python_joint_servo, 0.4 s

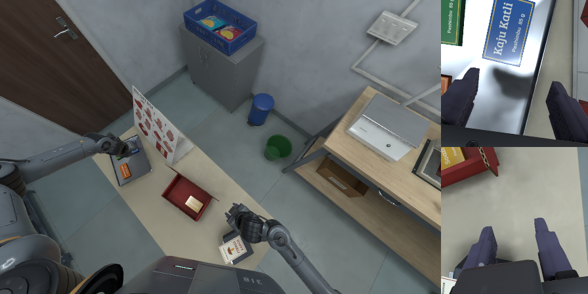R joints -20 29 -40 131 -39 -73 33, 196 -48 163, 19 29 -94, 83 -56 0, 45. L joints 60 67 -106 76 -33 -13 -41, 434 575 84, 23 18 -96, 65 -76 1, 76. Torso joints 648. Base. Head 9 69. Camera 215 8 916, 36 5 -93, 15 -99 0
right.servo_j([-0.345, 0.514, -0.690, 2.286, -0.688, -1.274, 0.573])
right.gripper.move(0.045)
left.servo_j([1.040, 1.177, -1.853, 1.322, -0.569, -0.234, -0.723])
left.gripper.move(0.076)
torso.move(0.648)
base.move(0.000, 0.000, 0.000)
head.move(0.150, 1.200)

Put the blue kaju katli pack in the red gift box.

right.servo_j([-0.346, 0.515, -0.691, 2.286, -0.687, -1.273, 0.573])
left.servo_j([1.028, 1.065, -1.850, 1.017, -0.545, -0.063, -0.845])
base.move(0.000, 0.000, -0.001)
head.move(0.149, 1.200)
